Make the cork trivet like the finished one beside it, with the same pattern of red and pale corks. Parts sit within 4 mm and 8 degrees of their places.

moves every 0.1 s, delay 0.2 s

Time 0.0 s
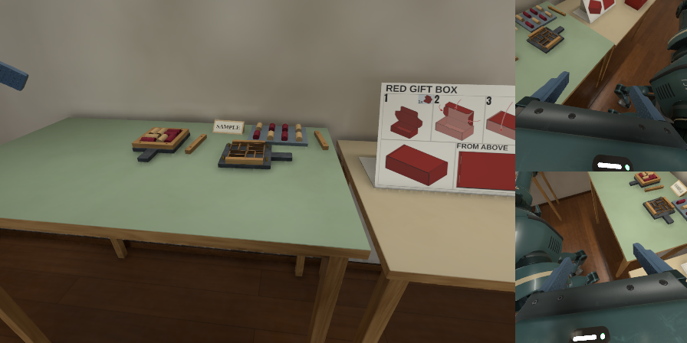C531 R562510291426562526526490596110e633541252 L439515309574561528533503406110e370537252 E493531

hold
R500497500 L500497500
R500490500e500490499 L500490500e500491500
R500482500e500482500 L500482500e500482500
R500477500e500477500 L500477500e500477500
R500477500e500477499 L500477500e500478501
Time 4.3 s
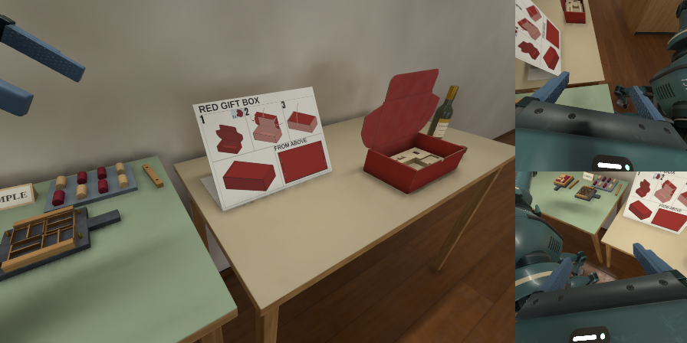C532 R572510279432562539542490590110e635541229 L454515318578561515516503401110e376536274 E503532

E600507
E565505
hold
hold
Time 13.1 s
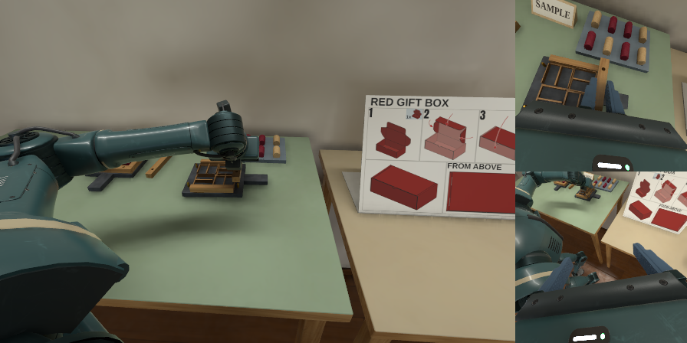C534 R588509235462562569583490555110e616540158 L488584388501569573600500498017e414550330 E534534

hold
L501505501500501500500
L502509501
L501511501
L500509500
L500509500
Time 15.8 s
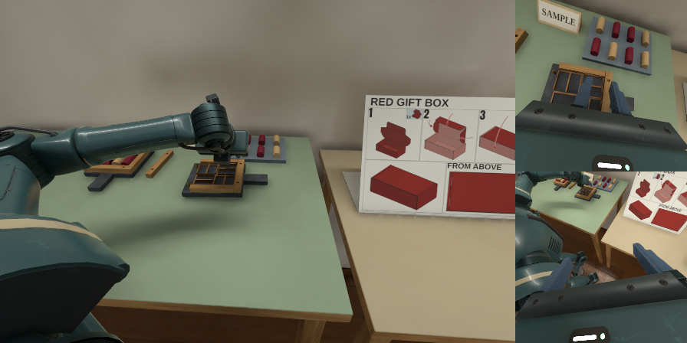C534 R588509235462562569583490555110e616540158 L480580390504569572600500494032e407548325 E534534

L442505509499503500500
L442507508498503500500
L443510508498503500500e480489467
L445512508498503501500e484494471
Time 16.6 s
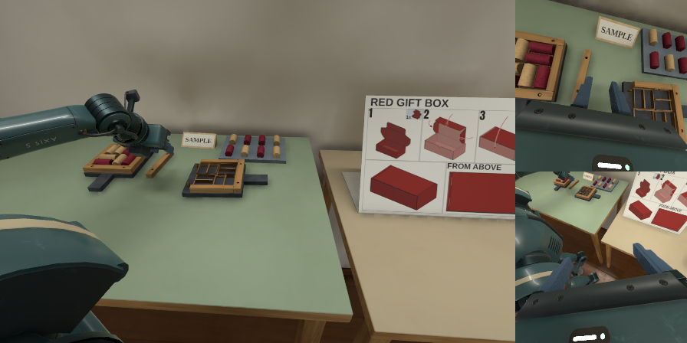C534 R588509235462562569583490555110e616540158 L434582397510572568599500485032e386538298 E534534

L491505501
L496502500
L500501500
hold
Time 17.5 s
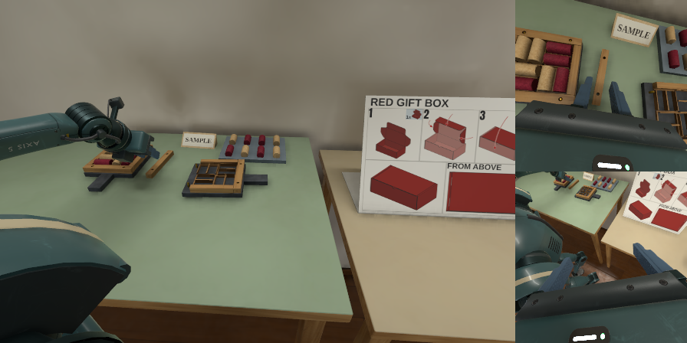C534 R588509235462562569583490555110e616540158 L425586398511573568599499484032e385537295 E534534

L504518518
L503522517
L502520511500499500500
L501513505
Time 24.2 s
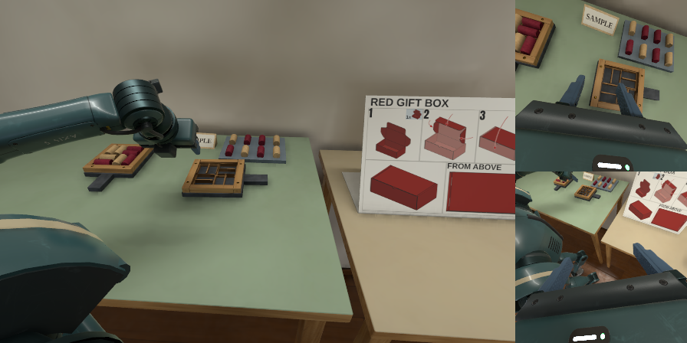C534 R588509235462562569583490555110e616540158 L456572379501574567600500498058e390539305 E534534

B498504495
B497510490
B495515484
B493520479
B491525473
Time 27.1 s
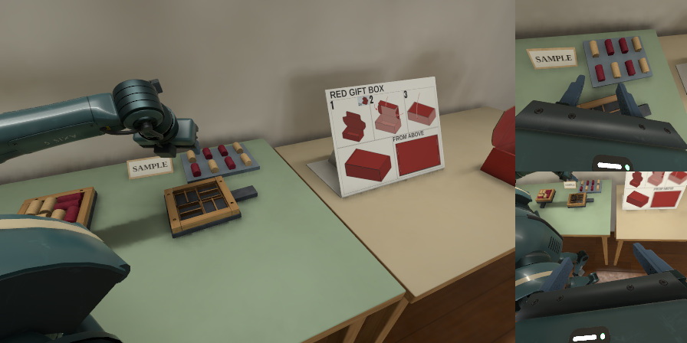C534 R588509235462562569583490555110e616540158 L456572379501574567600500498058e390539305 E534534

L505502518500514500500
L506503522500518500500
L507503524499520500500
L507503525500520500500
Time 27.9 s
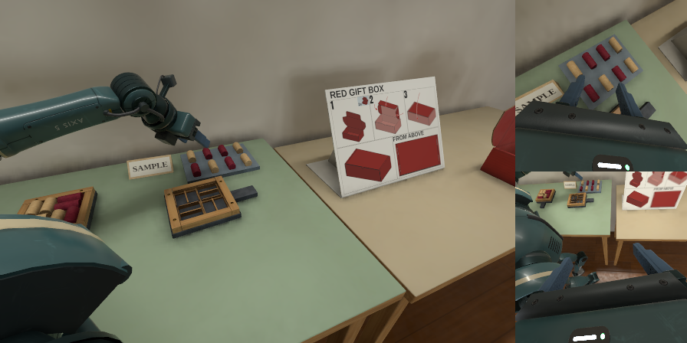C534 R588509235462562569583490555110e616540158 L461574395530575559589500455058e392540308 E534534

L507504523500520501500
L507505523500521501500
L507506523501521501500
L507507524501520501500
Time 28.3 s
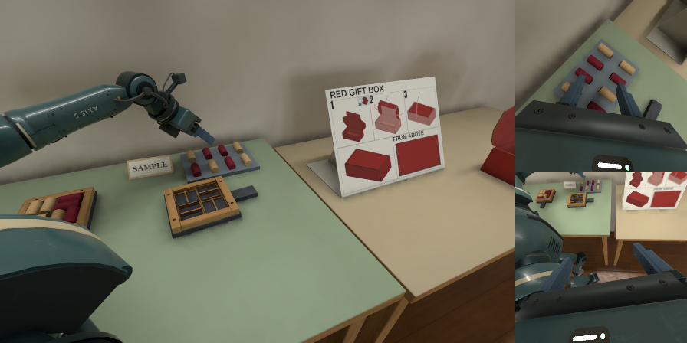C534 R588509235462562569583490555110e616540158 L463576405546575548573500431058e397543315 E534534

L506508523500519500500
L505508520500518500500
L504508516500515501500
L503507511501511501500
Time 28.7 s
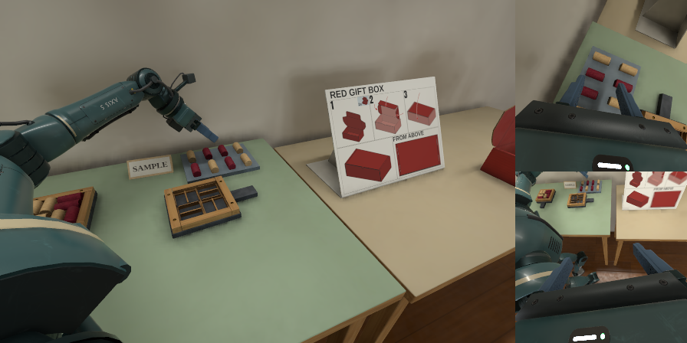C534 R588509235462562569583490555110e616540158 L466579414557575533550499414058e408548325 E534534

L502505507501506500500
L500503504500503500500
hold
hold
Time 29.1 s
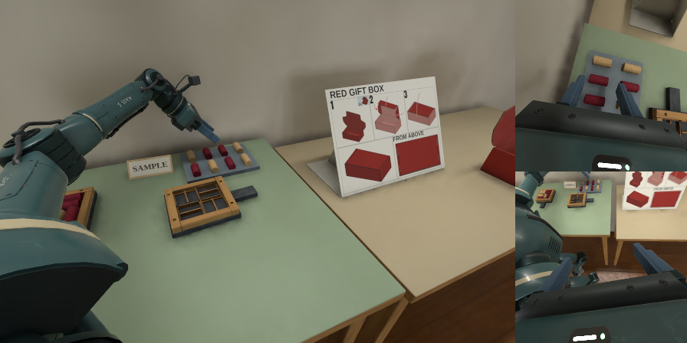C534 R588509235462562569583490555110e616540158 L468581418561575525538500407058e417550332 E534534

hold
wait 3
L505506502
L511512504
L516520506
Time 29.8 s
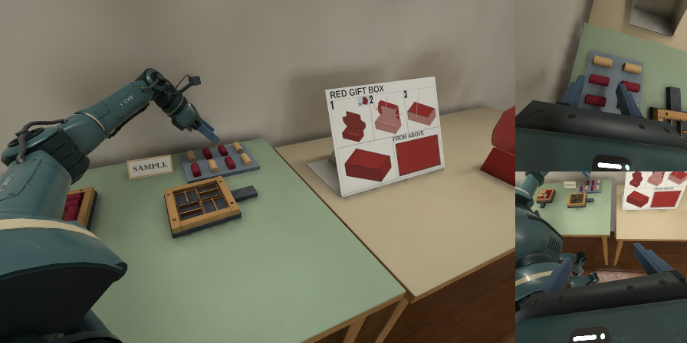C534 R588509235462562569583490555110e616540158 L467581419561575524537500407058e418550333 E534534

L514524506500500501500
L510521504
L504514502
L501507501
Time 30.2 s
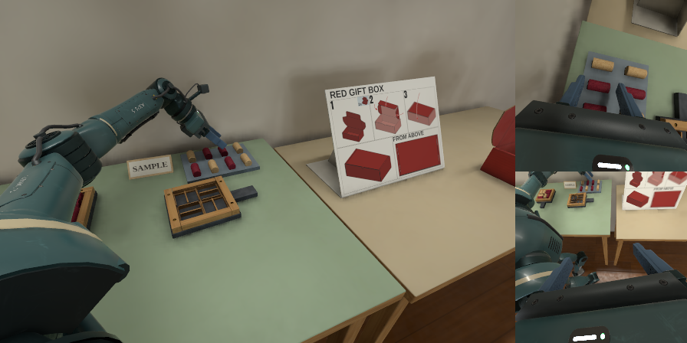C534 R588509235462562569583490555110e616540158 L473589421561576524537500407058e423552334 E534534

hold
hold
L500500500500500500482
hold
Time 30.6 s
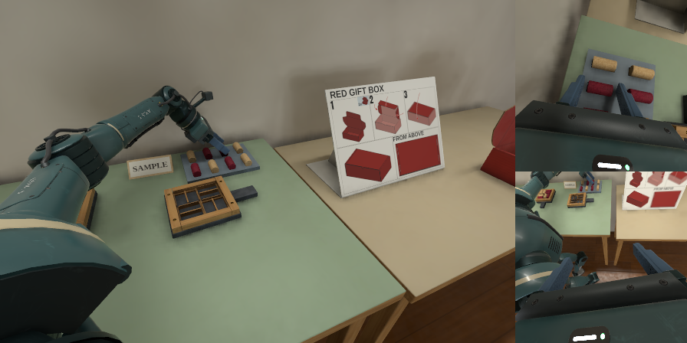C534 R588509235462562569583490555110e616540158 L474593421560576524537500407058e424554335 E534534

hold
hold
hold
hold
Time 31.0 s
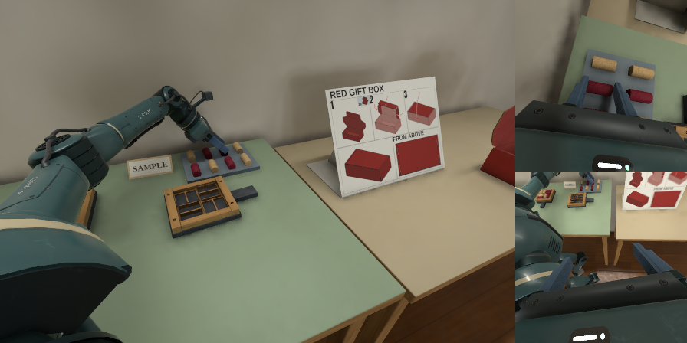C534 R588509235462562569583490555110e616540158 L474593421560576524537500407045e424554335 E534534

L500500500500500500494
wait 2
L500494499
L500487499500499500500
L499480497500494500500
L499477494500488500500
L499477490500484500500
L499480487500482500500
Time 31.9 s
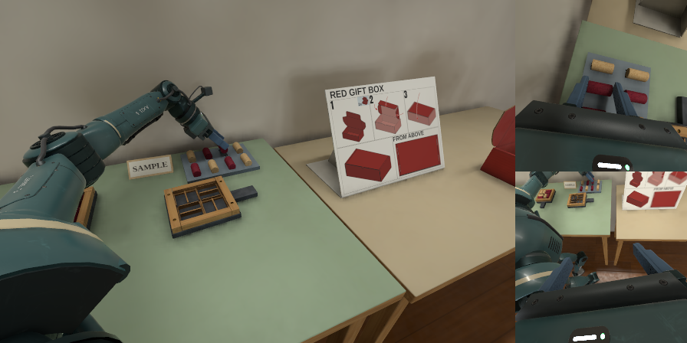C534 R588509235462562569583490555110e616540158 L474588421559576526540500408045e422552334 E534534

L498484484500481500500
L498487481499481500500
L498490479499481500500
L499492478500481499500
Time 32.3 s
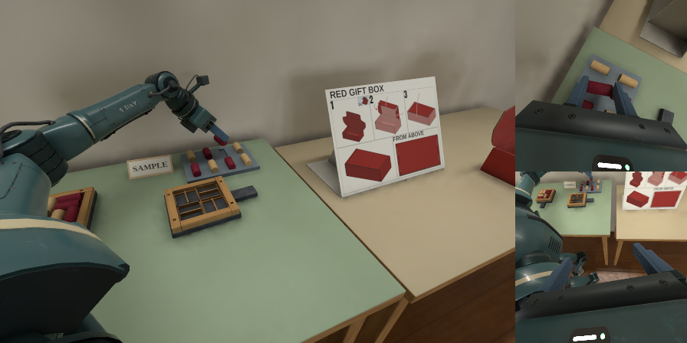C534 R588509235462562569583490555110e616540158 L473580416551576540562501421045e411548328 E534534

L498495477500481499500
L498497477499482500500
L498499477499481500500
L498500476499481500500
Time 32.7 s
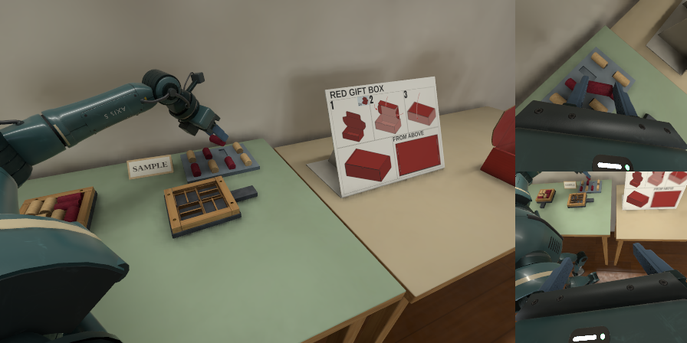C534 R588509235462562569583490555110e616540158 L472576407538576553580501441045e403546322 E534534

L498501476499481500500
L497501476499481500500
L498502477500481500500
L498503477500481500500
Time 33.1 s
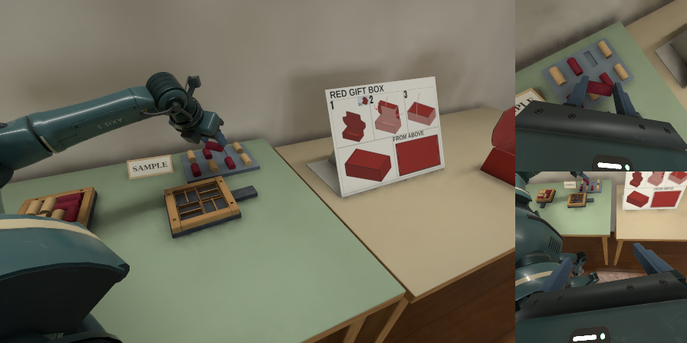C534 R588509235462562569583490555110e616540158 L472576397523576560593501464045e400544319 E534534

L498503476499481500500
L497504476499481499500
L498504476499481499500
L498506477499481500500e509502510
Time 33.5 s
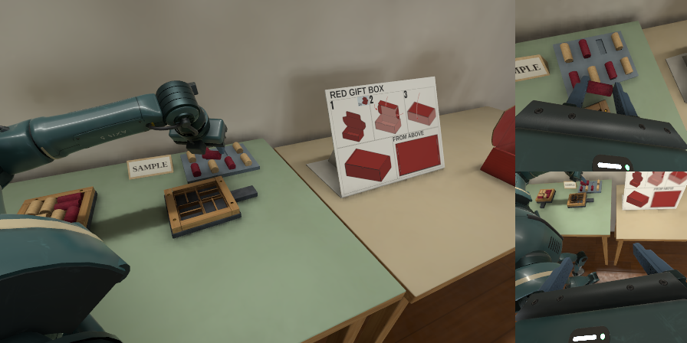C534 R588509235462562569583490555110e616540158 L470577385503576564600501494045e401545320 E534534

L498507477499481500500e512501511
L498507478500481500500
L498507480500483500500
L498508483500486500500
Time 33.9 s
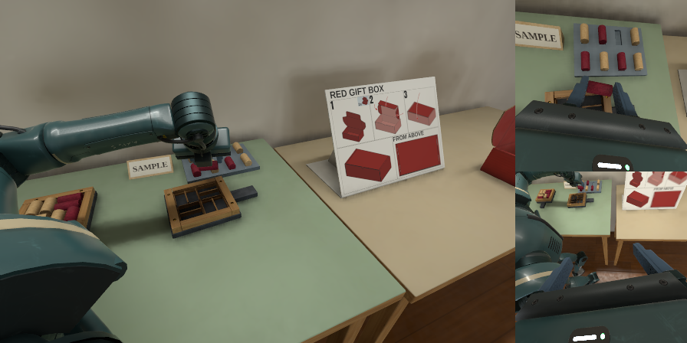C534 R588509235462562569583490555110e616540158 L470579377488577563598500518045e404546323 E534534

L498507488499490500500
L499505492499493500500
L500503496
L500502498500498500500
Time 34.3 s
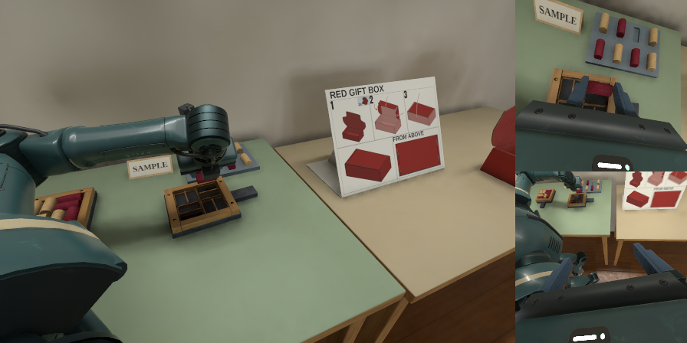C534 R588509235462562569583490555110e616540158 L469582370476577560593500538045e408547326 E534534

L500501499
hold
hold
hold
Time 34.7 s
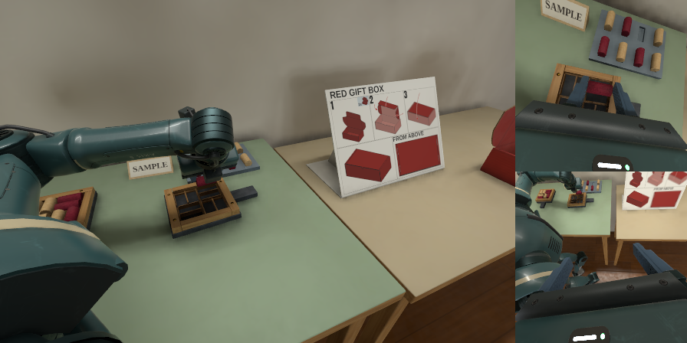C534 R588509235462562569583490555110e616540158 L469583369473577558591500541045e409548327 E534534

hold
L498502504500500501500
L497504508
L498509508
L499513506500501500500
L499514503
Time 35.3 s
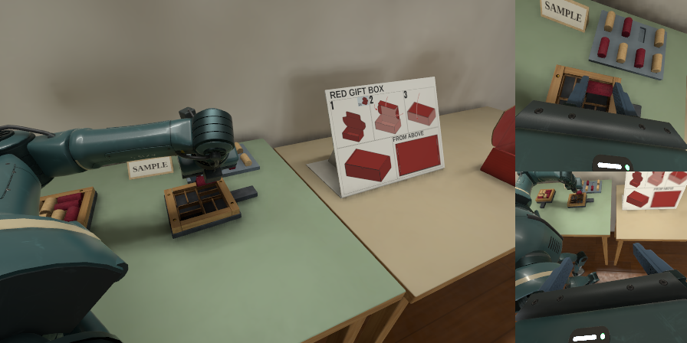C534 R588509235462562569583490555110e616540159 L468583370473577558591501541045e409548327 E534534

L499511501
L500508500
L501505500
hold
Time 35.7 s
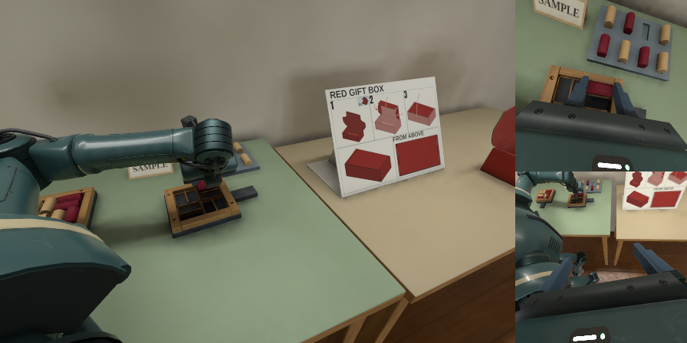C534 R588509235462562569583490555110e616540159 L468589372473577558591501541045e409549326 E534534

L500503500499500500500
hold
hold
L501501500
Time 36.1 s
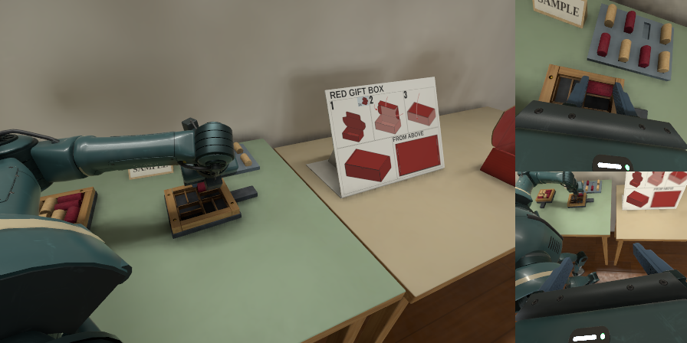C534 R588510235462562569583490555110e616540159 L468589372472576558591502541045e409549327 E534534

L501500500
L501501500
L501502500
L500502500
hold
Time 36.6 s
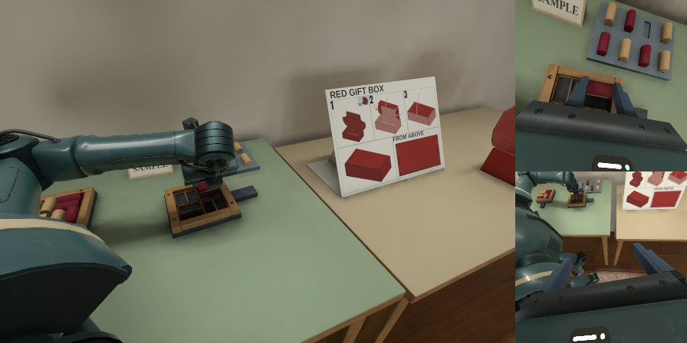C534 R588509235462562569583490555110e616540158 L468589372473577558591502541045e409549327 E534534

hold
L500501500500500500510
L500501500500500500505
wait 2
L500496500
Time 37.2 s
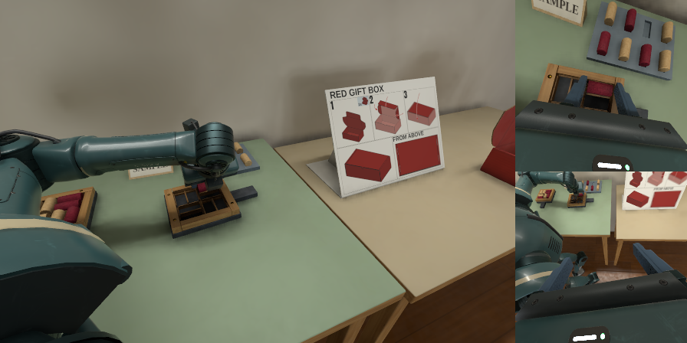C534 R588509235462562569583490555110e616540158 L468590372473577558591502541050e409550327 E534534

L499490501
L499484503500504500508
L498481505500509501500
L498480509501514500500
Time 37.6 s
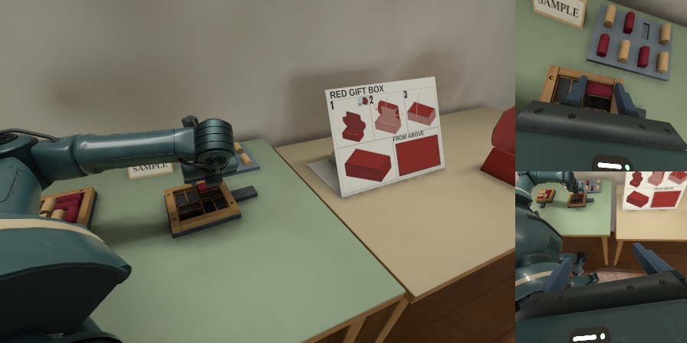C534 R588509235462562569583490555110e616540158 L468587372473577558592502540050e409549327 E534534

L497483512501517500500
L497487515501519500500
L496490517500519500500
L496493518500519500500
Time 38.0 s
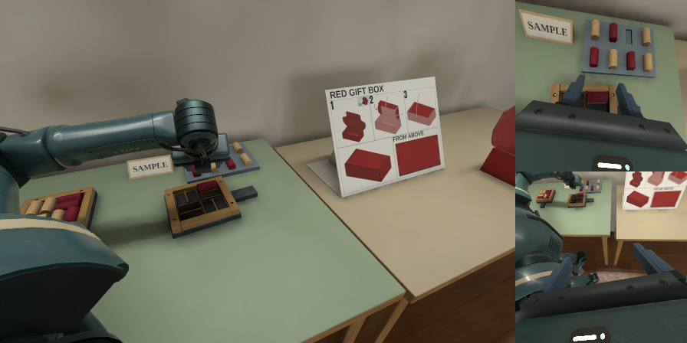C534 R588509235462562569583490555110e616540159 L467580376485576563598502521058e404546322 E534534

L496495518500519500500
L495497518500519500500
L495498519501519499500
L495499519501519499500
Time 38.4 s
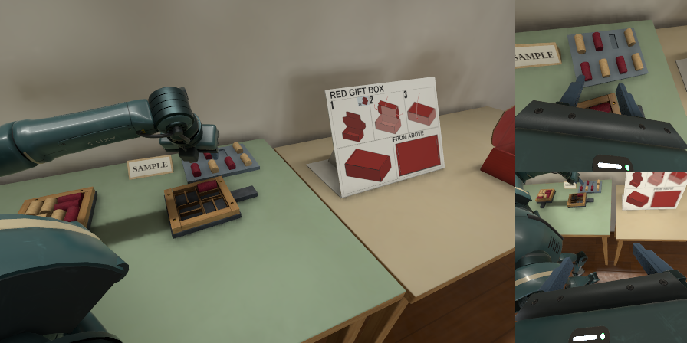C534 R588509235462562569583490555110e616540158 L465577384505577564599502490058e396543314 E534534

L495501519500519500500
L495502519500519500500
L496502518500519500500
L495502518501519500500
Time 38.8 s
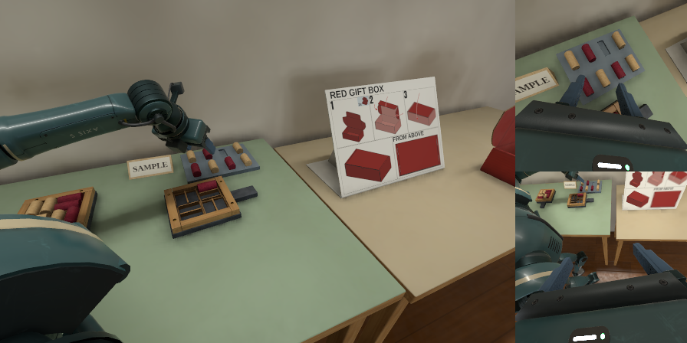C534 R588509235462562569583490555110e616540159 L463577392521576561594501467058e394542311 E534534

L495502518501519500500
L495503518500519500500
L495503518500519500500
L495504518501519499500
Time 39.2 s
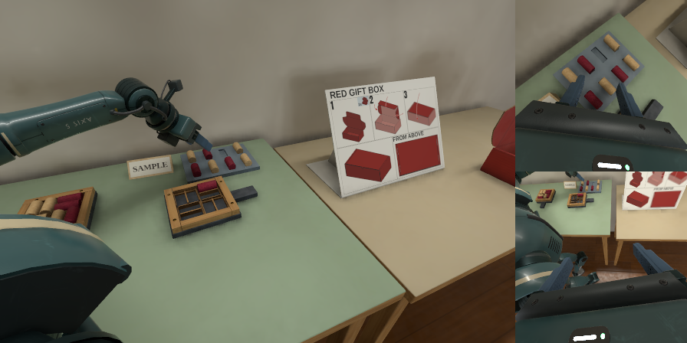C534 R588509235462562569583490555110e616540159 L461578399537576554582501443058e394542311 E534534

L495505518501519499500
L495506518500519500500
L496507517500519500500
L496508515501518500500
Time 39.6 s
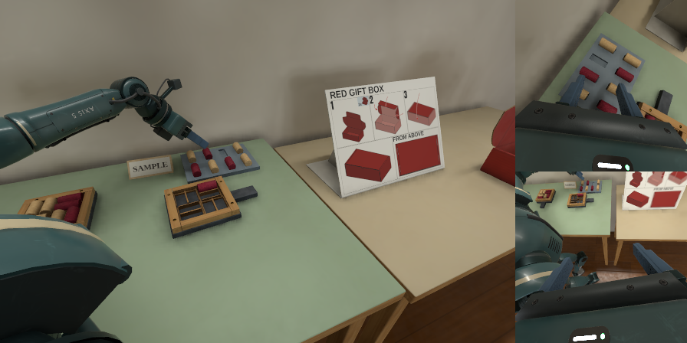C534 R588509235462562569583490555110e616540159 L459580407551575542564500423058e397544316 E534534

L496508513501516500500e519504518
L497507510500512500500
L498504507500508500500
L499504504500505500500
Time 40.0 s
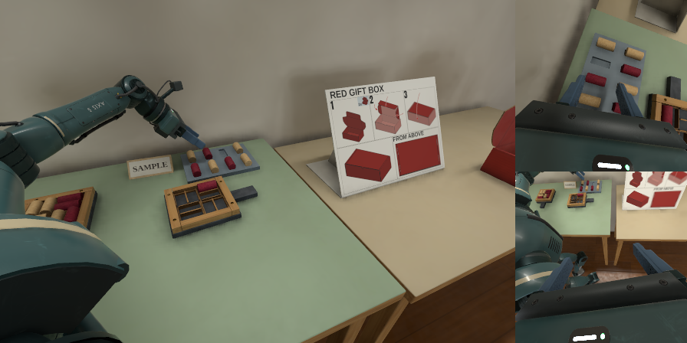C534 R588509235462562569583490555110e616540158 L457583413560575528543499410058e405547324 E534534

L499502503
hold
hold
hold
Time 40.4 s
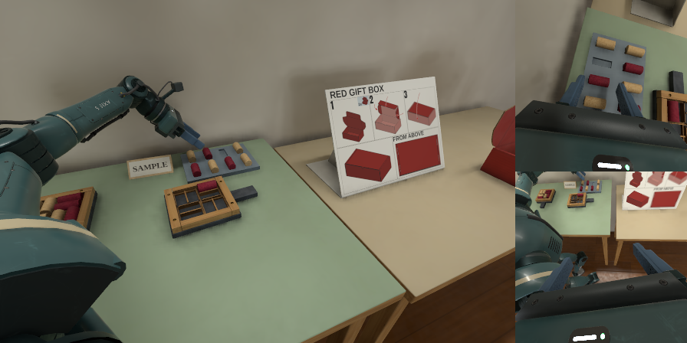C534 R588509235462562569583490555110e616540158 L457584414562575524537499407058e410547327 E534534

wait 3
L505504502
L510508504
L514515506501501500500
L513518506
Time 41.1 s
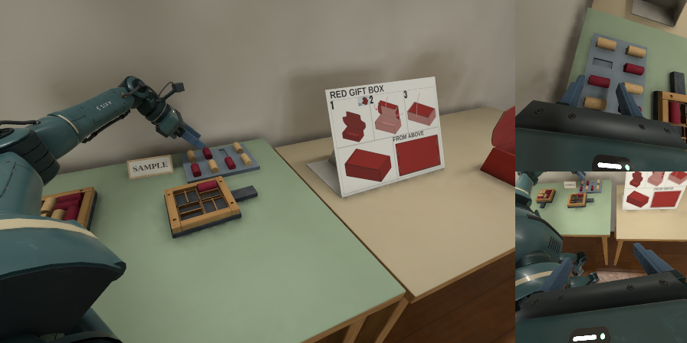C534 R588509235462562569583490555110e616540159 L458585415562575524537499407058e410547328 E534534

L508516504
L503511501
L500505500
hold
